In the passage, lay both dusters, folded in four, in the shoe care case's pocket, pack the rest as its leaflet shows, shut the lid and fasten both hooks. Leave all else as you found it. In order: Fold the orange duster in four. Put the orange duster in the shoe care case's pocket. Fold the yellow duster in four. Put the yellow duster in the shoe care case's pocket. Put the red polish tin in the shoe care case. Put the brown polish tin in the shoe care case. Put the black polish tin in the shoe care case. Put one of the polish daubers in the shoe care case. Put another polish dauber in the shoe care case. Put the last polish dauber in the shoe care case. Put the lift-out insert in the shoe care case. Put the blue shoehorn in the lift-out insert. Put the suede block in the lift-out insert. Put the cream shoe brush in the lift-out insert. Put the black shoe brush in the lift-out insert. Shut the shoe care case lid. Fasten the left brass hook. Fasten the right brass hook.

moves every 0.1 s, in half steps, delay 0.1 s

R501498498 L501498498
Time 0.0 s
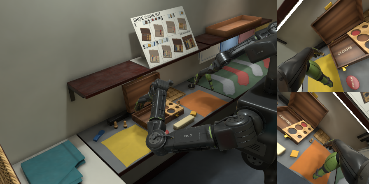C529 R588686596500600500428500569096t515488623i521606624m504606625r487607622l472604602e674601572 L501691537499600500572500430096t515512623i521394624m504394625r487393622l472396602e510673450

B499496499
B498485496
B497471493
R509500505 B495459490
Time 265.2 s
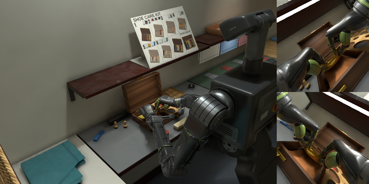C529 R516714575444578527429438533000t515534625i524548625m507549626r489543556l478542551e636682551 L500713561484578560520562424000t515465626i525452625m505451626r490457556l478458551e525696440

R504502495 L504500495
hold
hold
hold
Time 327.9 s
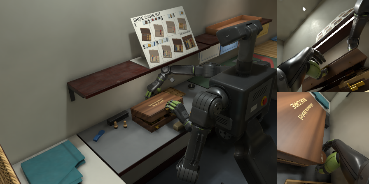C529 R513724622496600501411497455063t515508625i523586626m506586626r490540566l479539560e599665600 L533700561435517574511599487023t515473624i521436625m504436625r487435621l472433609e542716450

hold
hold
hold
R501498498t500504500i500496500m500495500
R501500498
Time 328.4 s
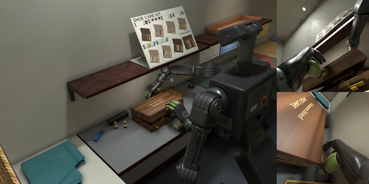C529 R512724622496600501411497455063t515508625i523586626m506586626r490540566l479539560e599665600 L533700561435517574511599487023t516473625i521436625m504436625r487435621l472433609e542716450

Rt500504500m500495500 Lt500499499
Rt500504500i500496500m500494500 Lt499499499
Rt500504500i500496500
Rt500504500i500495500m500494500 Lt499500500
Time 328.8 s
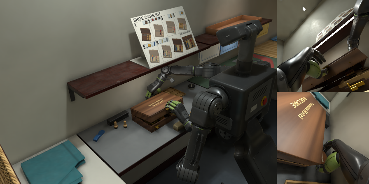C529 R512724622496600501411496455051t515513625i523581626m506578626r490540566l479539560e599665600 L533700561435517574511598487023t515474625i521436625m504436625r487435621l472433609e542716450

Rt500504500i500495500m500494500
Rt500504500i500494500m500494500
Rt500499500i500494500m500500499
Rt500501500i500498500m500498499
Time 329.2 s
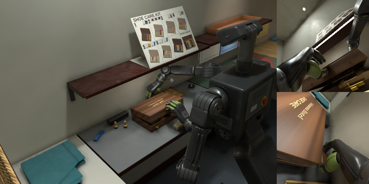C529 R512724622496600501411496455044t515515625i524575626m506574626r490540566l479539560e599665600 L533700561435517574511599487024t515474625i521436625m504436625r487435621l472433609e542716450

Rt500507499i500497499m500496499r500500499l500500499
Rt500514498i500495499m500493499r500500497l500500497
Rt501517497i499493498m500492498 Lt500498499
Rr500500497l501500497
Rt501516497i499492498m500491497r500500497
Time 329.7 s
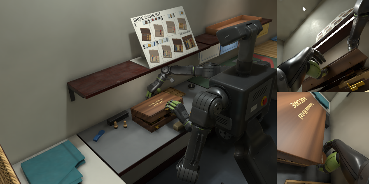C529 R512724622496600501411497455042t515516624i524574625m506573626r490540563l479539557e599665600 L533700561435517574511599487024t515474624i521436625m504436625r487435621l472433609e542716450

Ri499492499l501501498 Lt500498500
Rr500500497l500500498
R503494500
R503492500499502502500r500501497l500500498
R503486500
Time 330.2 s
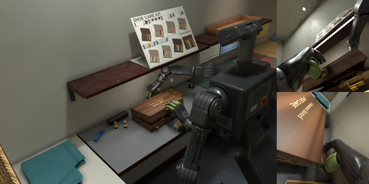C529 R512724622496600501411496455042t516516624i524573625m506573625r490540559l479539554e599665600 L533700561435517574511599487023t515474625i521436625m504436625r487435621l472433609e542716450

R504482498498500503500 Lt500497500
R506478499498500503500r499501498l500501499e513492513
R509478502498502503500e517492517
R513478506495502506500
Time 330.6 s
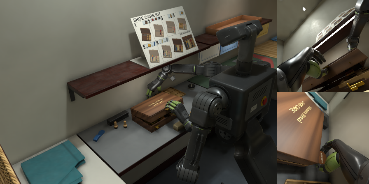C529 R513721623494600499410494456042t516516624i524573625m506573625r490541557l479540552e601664602 L533700561435517574511598487023t515474625i521436625m504436625r487435621l472433609e542716450

R518476509494502511500r500502499l500501499
R524476512493502512500
R529478515493502512500
R532478518492502514500 Lt500498499
